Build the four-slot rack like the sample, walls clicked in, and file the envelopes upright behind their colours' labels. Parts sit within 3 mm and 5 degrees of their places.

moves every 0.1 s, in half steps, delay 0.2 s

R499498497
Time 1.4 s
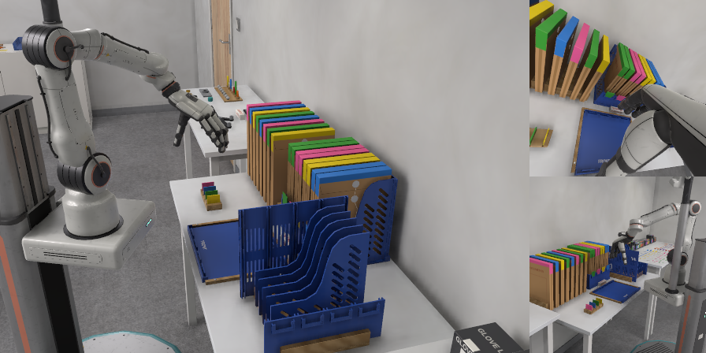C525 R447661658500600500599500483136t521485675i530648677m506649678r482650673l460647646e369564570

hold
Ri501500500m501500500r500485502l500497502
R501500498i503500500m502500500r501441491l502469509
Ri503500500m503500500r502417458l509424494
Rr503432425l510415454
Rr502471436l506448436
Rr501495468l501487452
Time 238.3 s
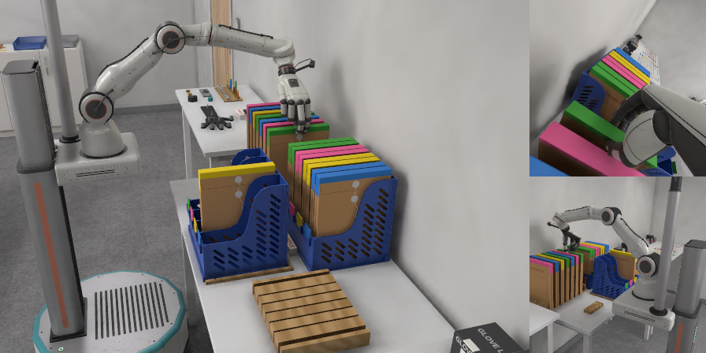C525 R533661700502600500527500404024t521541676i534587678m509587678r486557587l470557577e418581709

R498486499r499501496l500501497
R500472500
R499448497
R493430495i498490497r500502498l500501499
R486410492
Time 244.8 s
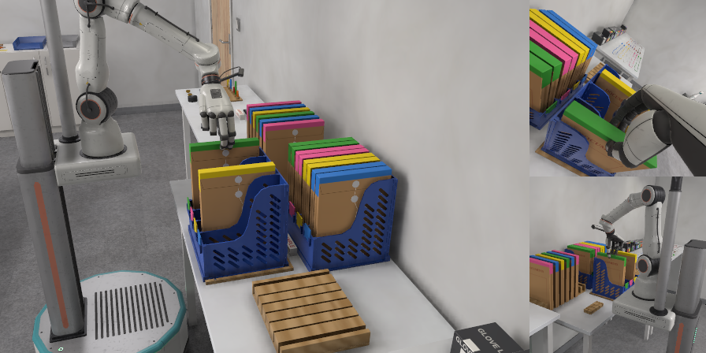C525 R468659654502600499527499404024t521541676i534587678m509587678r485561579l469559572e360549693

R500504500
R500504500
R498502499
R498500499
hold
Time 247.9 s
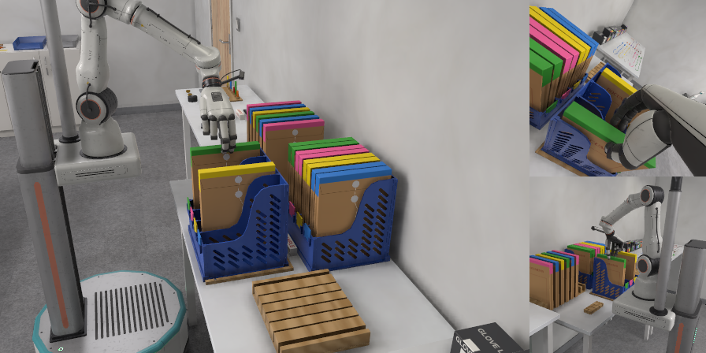C525 R469659654502600499527499404036t522537676i534595678m509596678r486557593l470556584e362549693

R516456519
R534470534
R554480550499500502500
R567484560501500503500
R573488566501500503500
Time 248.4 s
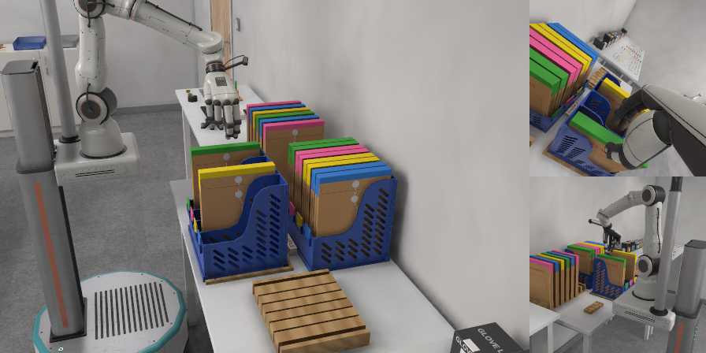C525 R474649659502600499528499404036t522537676i534595678m509596678r486557593l470556584e360549694

R572492568
R572494568
R571496568
R571498568
R572500570
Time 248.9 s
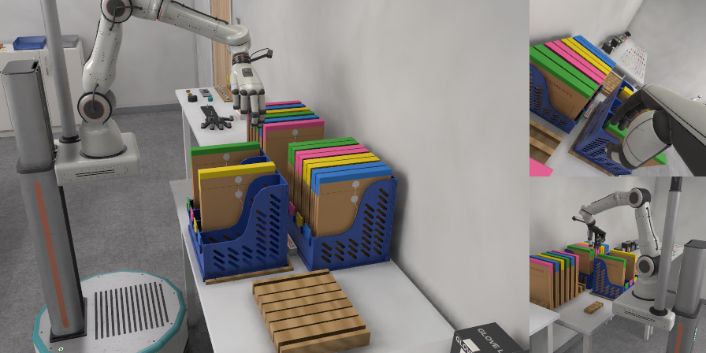C525 R494646678500600499527499404036t522537676i534595678m509596678r486557593l470556584e379553697

R570500569
R570502569
R570506569
R568508569
R562512562
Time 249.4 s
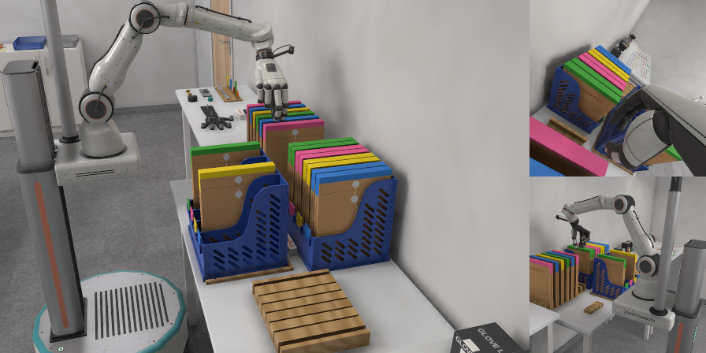C525 R514647697500600499527499404036t522537676i534595678m509596678r486557593l470556584e399563705

R555514553
R541514539
R525512524
R509504510
R502498501
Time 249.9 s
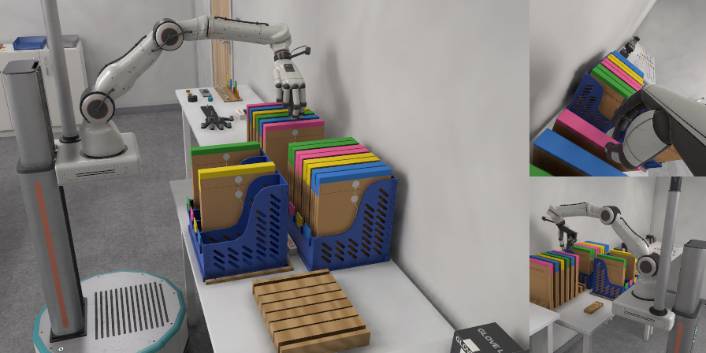C525 R529651712500600499527499404036t522537676i534595678m509596678r486557593l470556584e415579713

hold
hold
R496508500503500499500
R494516500503500497500
R494520498
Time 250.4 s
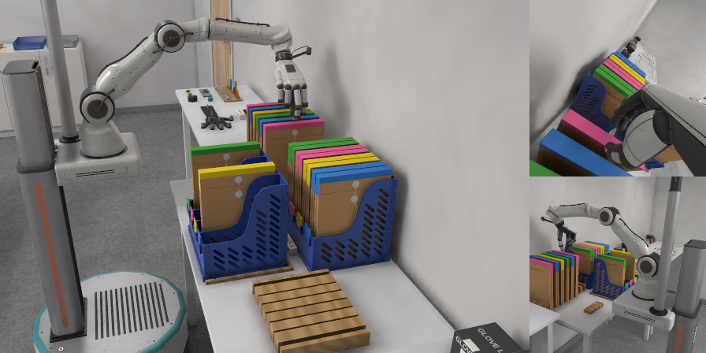C525 R530651713501600499527499404036t522537676i534595678m509596678r486557593l470556584e416581714

R496520499
R498524499
R498524499
R498520499
R496518499
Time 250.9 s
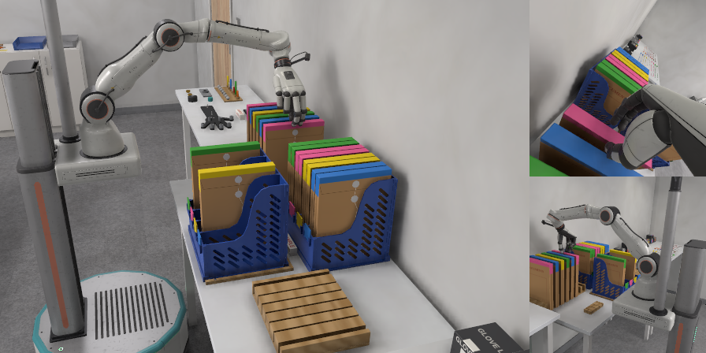C525 R530658713502600501528500404036t522538676i534595678m509596678r486557593l470556584e416580714

hold
R498502499
hold
Rt500504500i500495500m500494500
hold
Ri500495500m500494500
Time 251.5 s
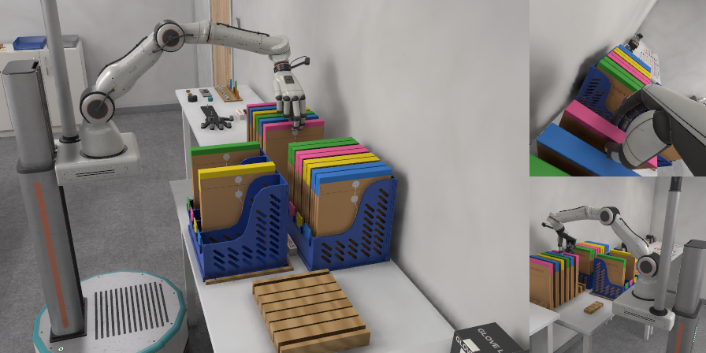C525 R530661713502600501527500404036t522538676i534595678m509596678r486557593l470556584e416580714

Rt500499501i500495500m500494500
Rt500499500i500494500m500499499
Rt500501500i500499500m500498499
Rt501511497i499498498m499496498r499500499l500500499
Rt501518495i499495497m499492497r500500496l500500496
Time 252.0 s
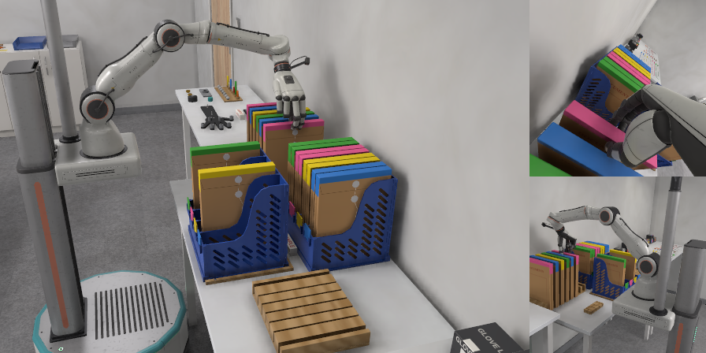C525 R530661713502600501527500404027t522539677i534588679m509588679r486557593l470556584e416580714

Rt502522494i498491497m499490496l501501496
Rt501520495r500500496l501501496
Rr500500496l501501497
Ri499490497m500489496r500500496l501501497
Rr500501496l500501497
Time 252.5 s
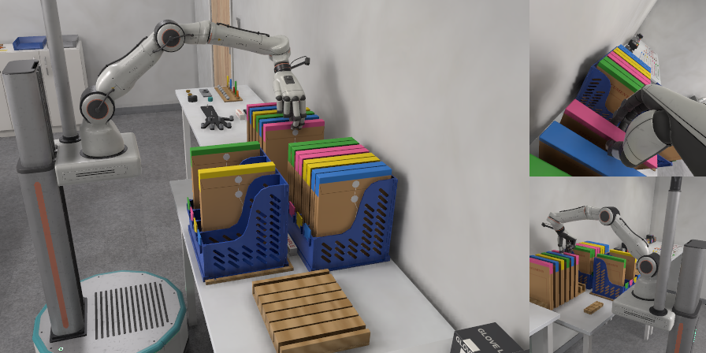C525 R530662713502600501528500404024t522542676i533588678m509588678r486557589l470557580e416581714

Rr500501496l500501497
hold
R499492497r499501497l500501497
R498480499
R498460499r499502498l500501498
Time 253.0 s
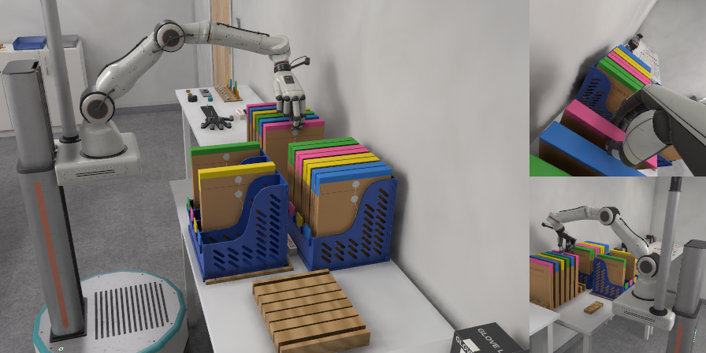C525 R530661713502600501527500404024t522542676i534588678m510588678r486558583l470558575e416580714

R496438499
R492418493
R488404487r500502499
R480400480
R470402472
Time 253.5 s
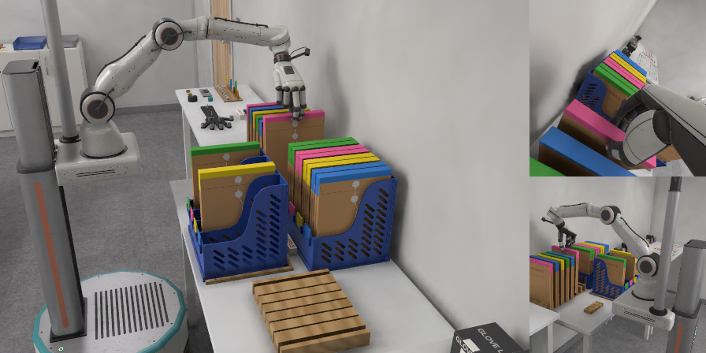C525 R529650713502600501527500404024t522542676i534588678m510588678r486559580l469560573e414578713

R460410464
R454416457
R451422454
R449428453
R449428455499502502500
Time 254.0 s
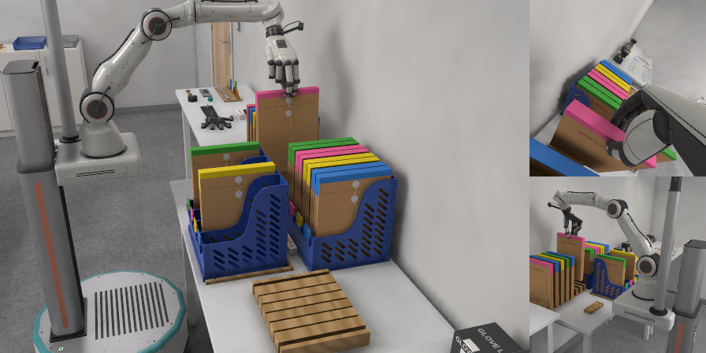C525 R521626705502600501527500404024t522542676i534588678m510588678r486561580l469560572e405569708

R452424458
R452420456
R449418453
R448420452
R446424450
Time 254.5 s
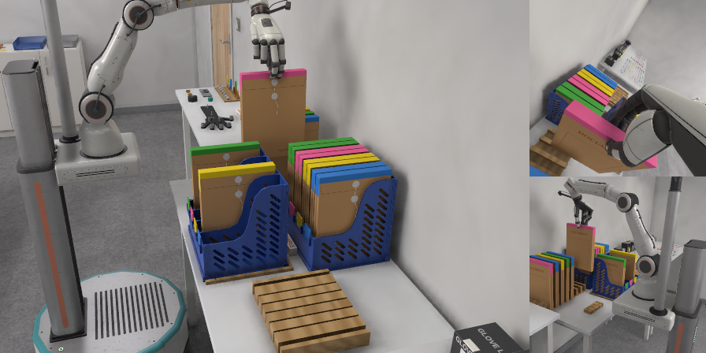C525 R508606693502600501527500404024t522542676i534588678m510588678r486561580l469560572e392559703

R445428449
R445432447500500500500
R448438446
R449442442
R452448435
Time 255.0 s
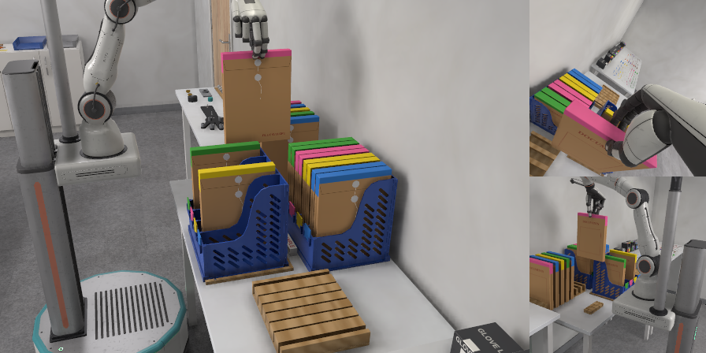C525 R494586679502600501527500404024t522542677i534588678m510588678r486561580l469560572e380554698

R454454425
R458466413
R459478405497500501500
R462494402496500499500i499492498m499489495
R466510408496500499500
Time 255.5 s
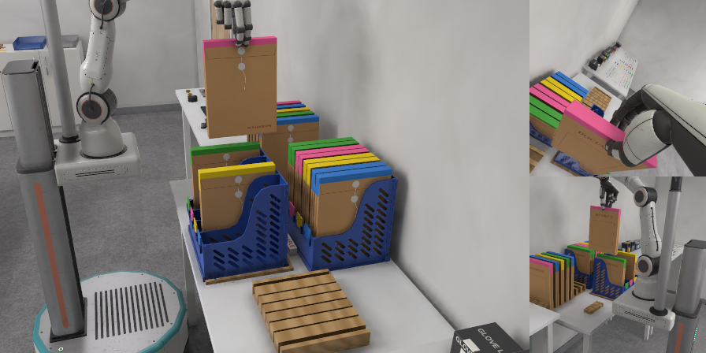C525 R481574660502600501527501404024t522542677i534588678m510588678r486561580l469560572e371551693

R471522418
R479530436
R485532456
R491532473
R496524488
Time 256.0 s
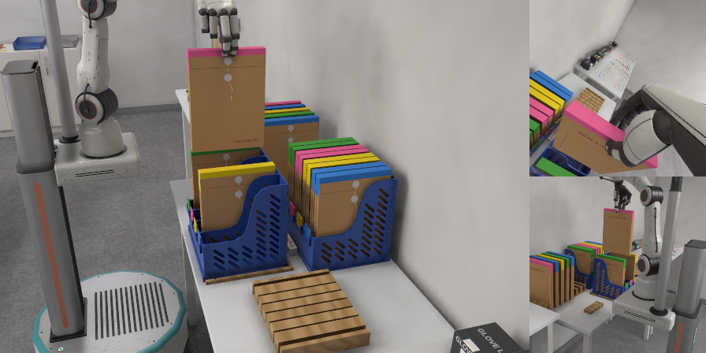C525 R473578636502600501527500404024t522542677i534588678m509588678r486561580l469560572e363550691

R497516497
R497508501498500499500
hold
hold
hold
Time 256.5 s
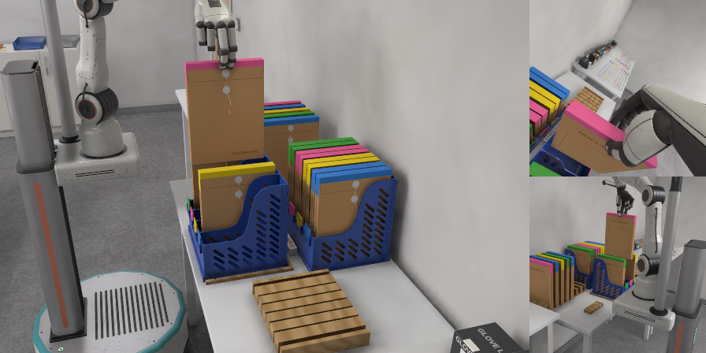C525 R472586632502600500527499404024t522542677i534588678m509588678r486561580l469560572e361549691

hold
hold
hold
R498506499
R500522500
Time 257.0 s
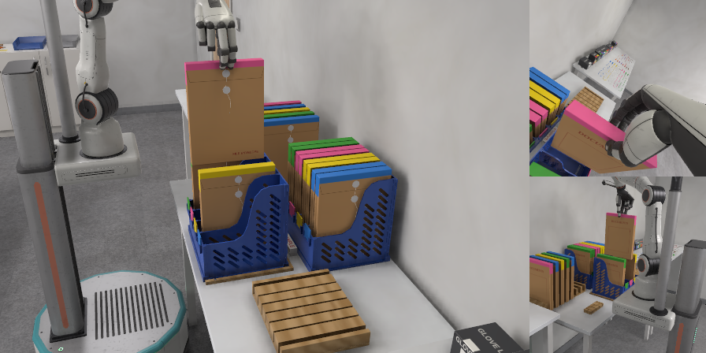C525 R472586632502600499527499404024t522542677i534588678m509588678r486561580l469560572e360549691

R502544501
R502562501
R504584501502498501500
R506598502
R506604502
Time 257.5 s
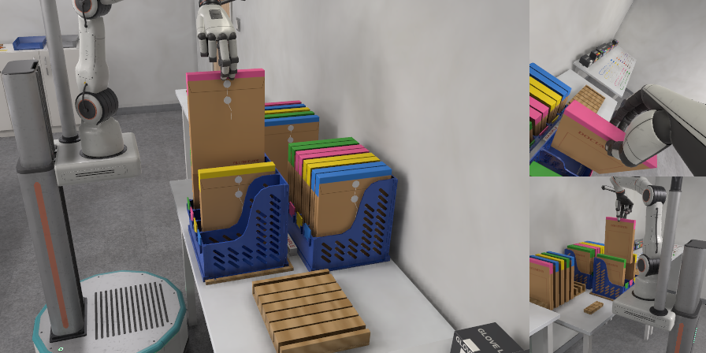C525 R473596632502600499527499404024t522542677i534588678m509588678r486561580l469560572e359549692

R505606504
R502602507
R499598508
R496592511
R494584511
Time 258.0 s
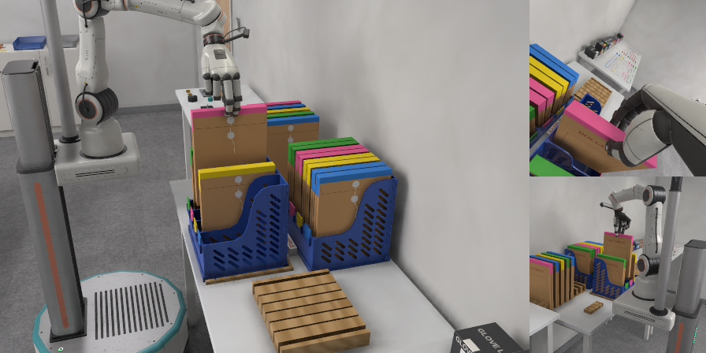C525 R475625633501600501529500404024t522542677i534588678m509588678r486561580l469560572e360549692

R493576508498502499500
R493570508
R495558507
R496542505
R495526502
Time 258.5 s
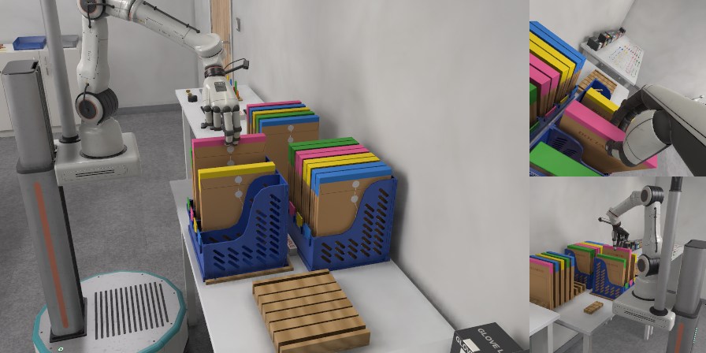C525 R474649635502600500528500404024t522542677i534588678m509588678r486561580l469560572e364550691

R496514500
hold
R497498501
hold
hold
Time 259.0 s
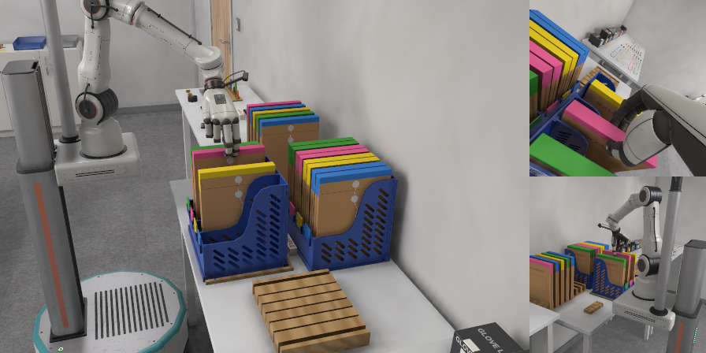C525 R473657636502600500528499404024t522542677i534588678m509588678r486561580l469560572e366550690

R500500500
R499504502
R499506502
R499504502
R499504502
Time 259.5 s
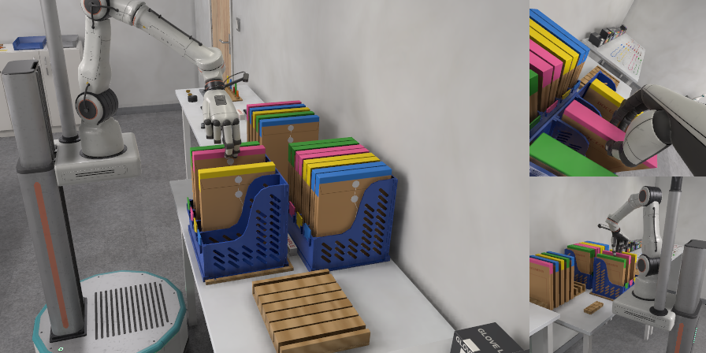C525 R473659636502600500528499404024t522542677i534588678m509588678r486561580l469560572e367550690

R499502502
R497502501500498500500
R497502501
R497500501
R497500501t500515496i499494498m499492496
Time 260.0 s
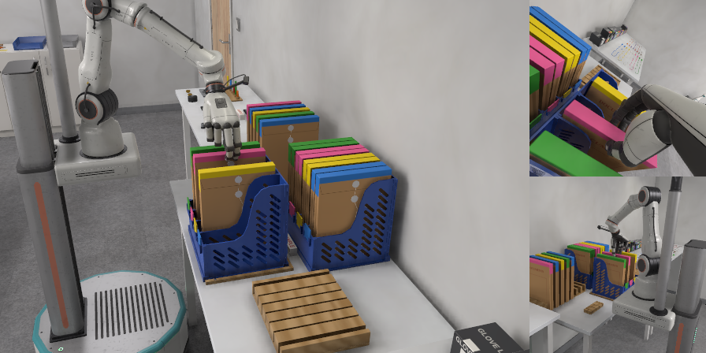C525 R473661636502600500528499404024t522542677i534588678m509588678r486561580l469560572e368551690

R497500501t500505499i500498500m500497499
Rt500499500i500501500m500501500
Rt500499500i500501500m500501500
Rt500498500i500502500m500502500
Rt500498500i500502500m500502500
Rt500496500i500505500m500506500r500499502l500499502
Rt500498500m500505500r500498506l499500504
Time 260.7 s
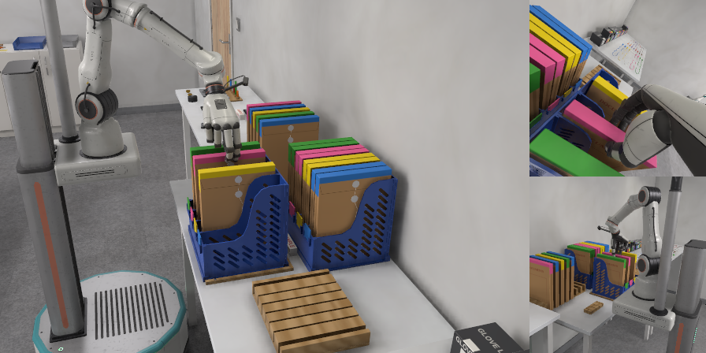C525 R473662637502600500529499404030t522539677i534590678m509590678r486561580l469560572e368551690

Rr500498505l500498505
Rt500501500r500498509l502497508
Rl502497505
Rr500499506l501498504
Rl500500503
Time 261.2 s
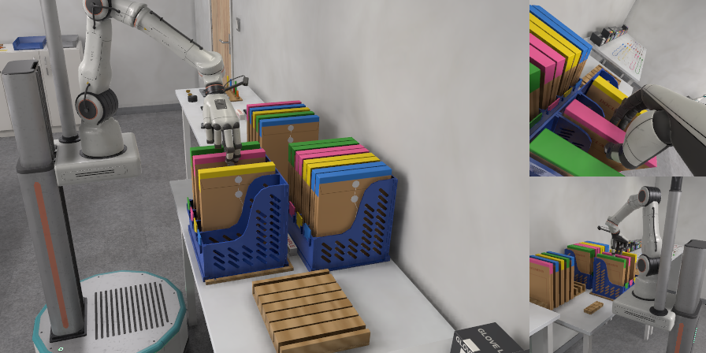C525 R473662637502600500529499404037t522537677i534595678m509596678r486558589l469556580e368551690

Rr500500502
Rl500500502
R498496499r500500501
R498484499
R500468500l501500500
R499452502
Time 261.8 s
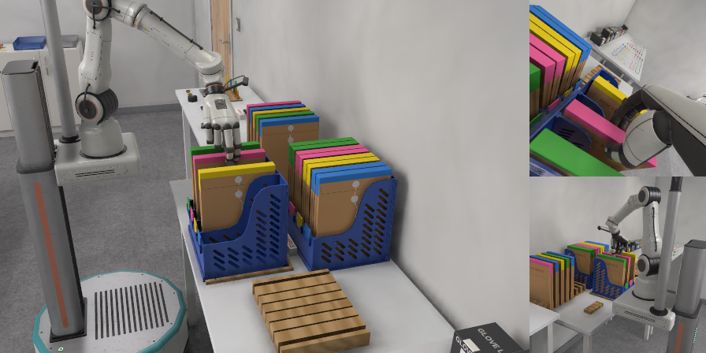C525 R473662637502600500529499404036t522538677i534595678m509596678r486557593l469556585e368551690

R503446508501502498500
R515456527
R529470547
R542480569
R552484584
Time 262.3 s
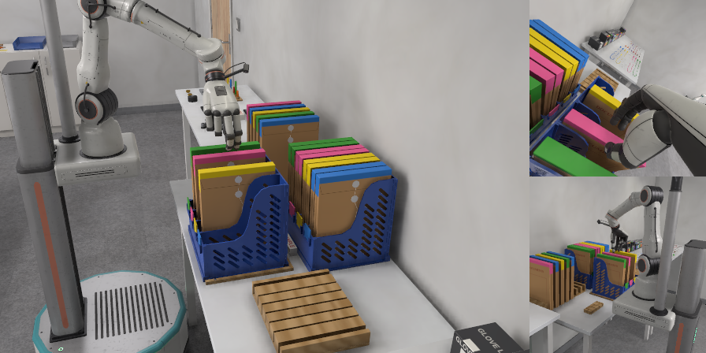C525 R475650639503600500527499404036t522538677i534595678m509596678r486557594l470556585e364550691

R556488590502500501500
R556494590
R556496590
R554498589
R553498591
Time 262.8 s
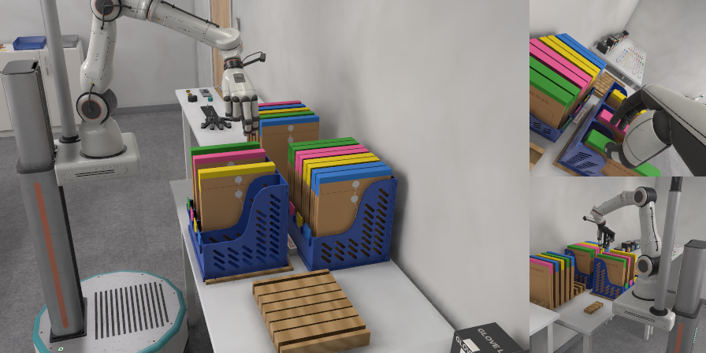C525 R487646659502600500527499404036t522538677i534595678m509596678r486557594l470556585e374552694

R552498593503500499500
R551498590503500497500
R549500589
R549502589
R549502589503498497500
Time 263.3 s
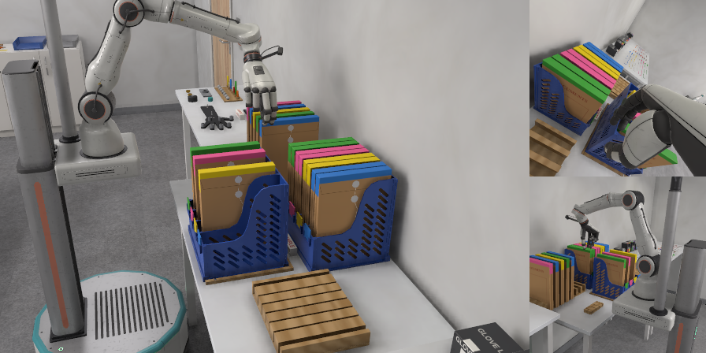C525 R504646686503600500527499404036t522538677i534595678m509596678r486557594l470556585e389558700

R549504589
R549508591501500496500
R545514585501500496500
R540516575
R529514554
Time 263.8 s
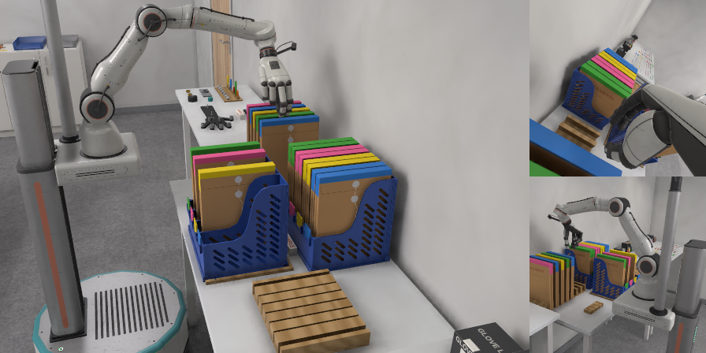C525 R519647712504600501527499404036t522538677i534595678m509596678r486557594l470556585e404568711

R520512533501498496500
R508506514
hold
hold
hold
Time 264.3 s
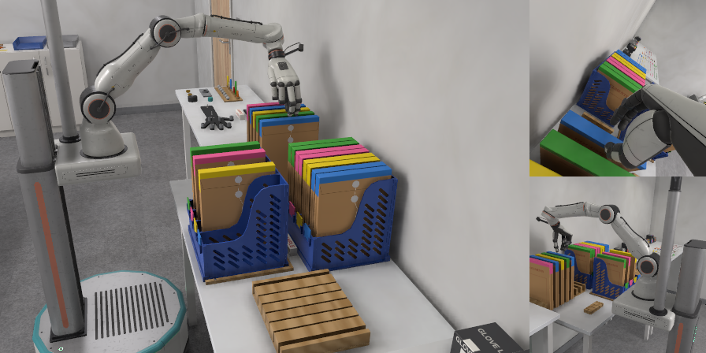C525 R526651725506600501527499404036t522538677i534595678m509596678r486557594l470556585e412577718

hold
hold
R499496497
hold
hold
hold
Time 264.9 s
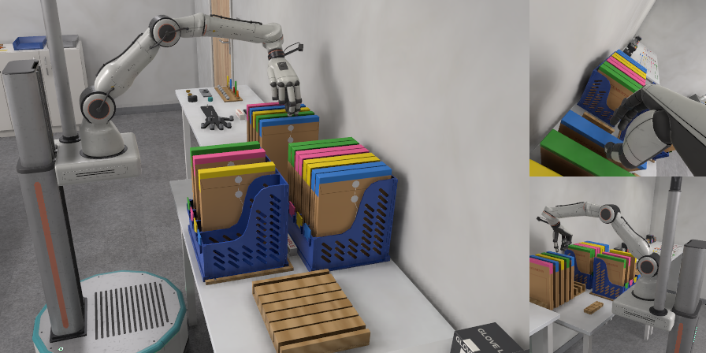C525 R526651725506600501527499404036t522538677i534595678m509596678r486557594l470556585e412577718

R496508499
R496516499500502500500
R496522499
R498522499
R498524499
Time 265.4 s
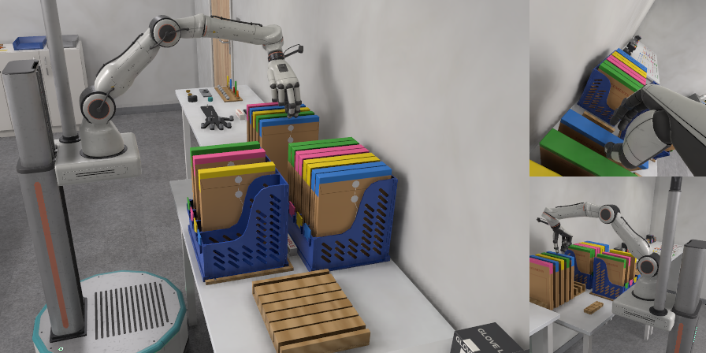C525 R526654725506600501527499404036t522538677i534595678m509596678r486557594l470556585e412577718

R498522499
R498520499
R498518499
R499512497
Rt499500500
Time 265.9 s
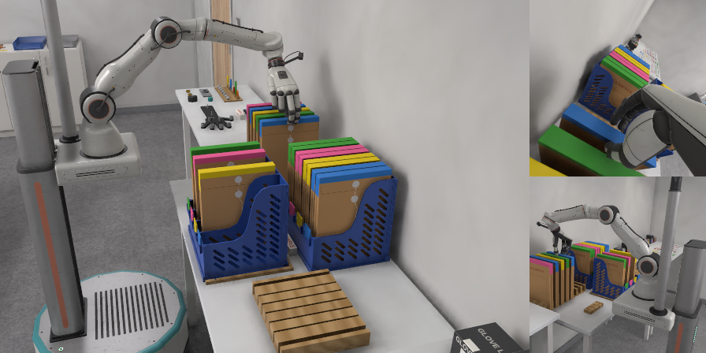C525 R526660725506600501526499404036t522538677i534595678m509596678r486557594l470556585e413578718

hold
R498498499t500503500i500496500m500496500
Rt500505500i500494500m500494500
Rt500505500i500494500m500494500
Rt500505500i500494500m500494500
Rt500501499i499498499m500498499
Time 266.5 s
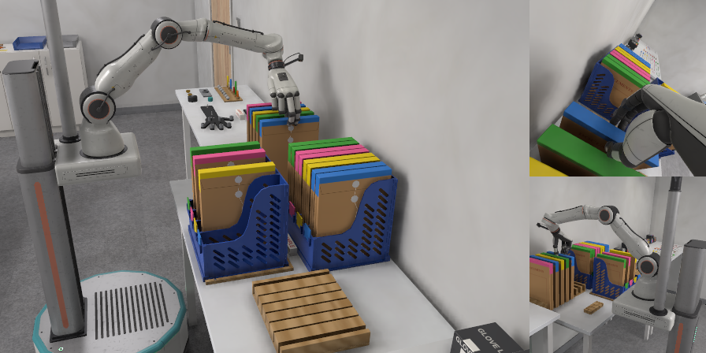C525 R526661725506600501527500404030t521540677i534591678m509592678r486557594l470556585e413579718

Rt501509497i499495498m499496498r500500498l500500498
Rt501518495i498493497m499493496r500500496l500500496
Rt502522494i499490497m499491496r500500496l501500496
Rr500500496l501501496
Rr500500496l501501496
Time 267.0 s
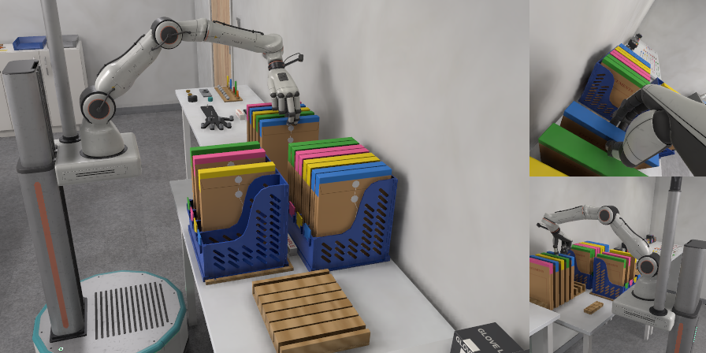C525 R526662725506600501527499404025t521542676i534588678m509589678r486557592l470556583e413579718

Ri498490497r500500496
Rr500501496l500501497
Rr500501496l500501497
R498494499
R498486499r499501497l500501497
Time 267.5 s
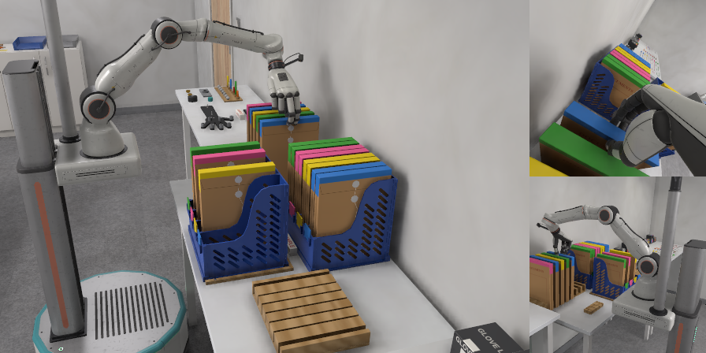C525 R526662725506600501527499404024t521543676i534588678m509589678r486557585l470557577e413579718

R498472499
R499446497
R495428496r500502498l500501499
R492408488
R487398478
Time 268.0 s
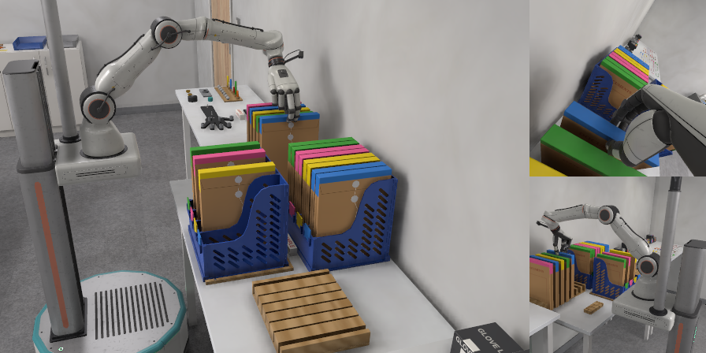C525 R526657726506600501526499404024t521543676i534588678m509589678r486558581l469559573e412578718

R480398467
R475404458r499502499
R470410450
R466422444
R464424442
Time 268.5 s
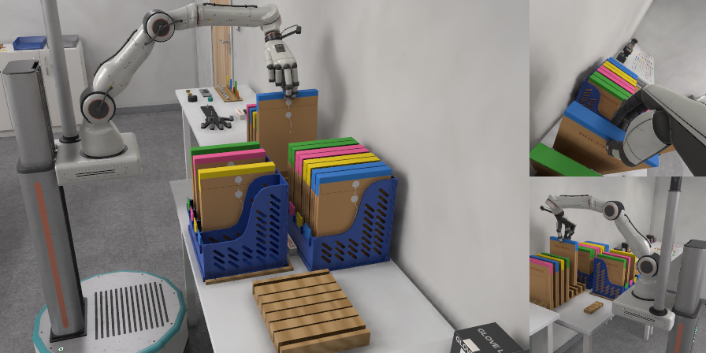C525 R522631719507600501526499404024t521543676i534588678m509589678r486560579l469559572e406571714

R463424441499502502500
R463420441
R463416439
R463416441
R461416438
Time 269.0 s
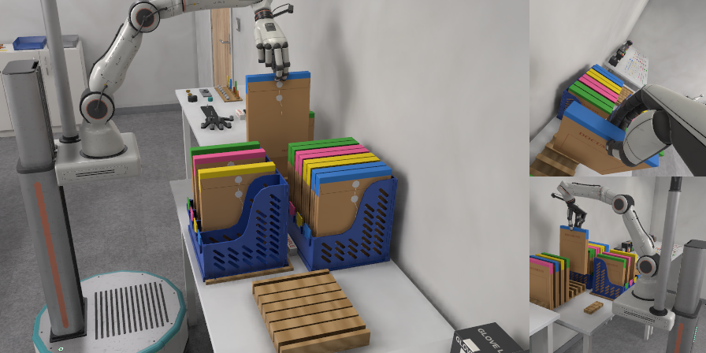C525 R513611703506600501526500403024t521543676i534588678m509589678r485561579l469560572e396562706

R460420438
R460426438500500500500
R460432436
R460434431500500500500
R465440424
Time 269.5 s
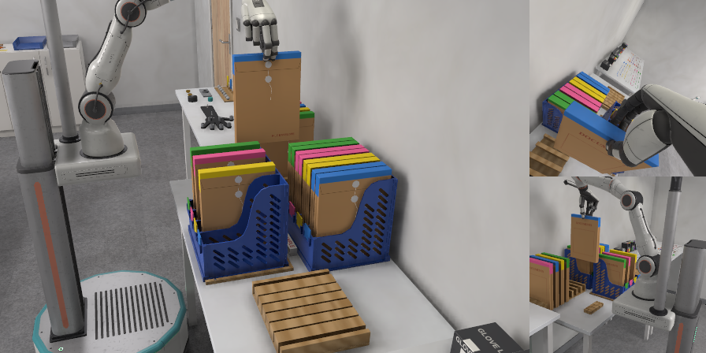C525 R503590687506600502526500403024t521543676i534588678m509589678r485561579l469560572e387557700

R468442415
R472456410
R474466405
R478478400498500499500
R481488399496500499500t501520494
